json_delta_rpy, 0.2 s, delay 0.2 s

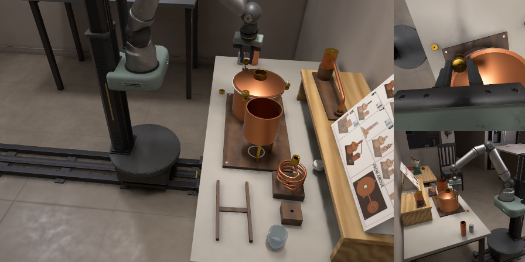R 522 -106 910, 4 22 -98, 98 -18 0, 26. Base. Camera 431 -1342 1596, -7 74 -67, 99 10 1

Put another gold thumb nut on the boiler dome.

{"arm": {"position": {"x": 0.0, "y": -0.2, "z": -4.4}, "grip": 0.19}}
